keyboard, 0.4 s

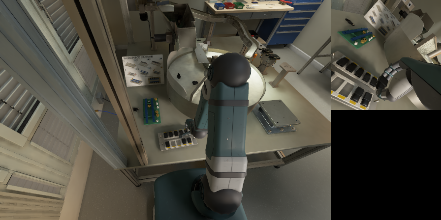R 151 773 438, 3 100 3, -4 -2 100, 34, tips 15 23 124, 24 71 125, 7 71 125. Base. Camera 919, 0 79 62, 100 0 0

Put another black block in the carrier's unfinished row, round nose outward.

> a44 f71 s23 q7 x14
